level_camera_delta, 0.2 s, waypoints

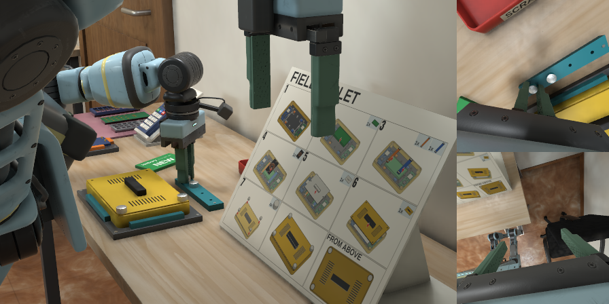R 52 182 696, 0 100 -1, 42 -1 -91, 110. L -102 499 1413, 0 100 0, -36 0 -93, 16. Base. Camera 1283, -1 31 95, 100 3 0

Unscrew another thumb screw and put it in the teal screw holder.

R500500500 L500501500500501500512
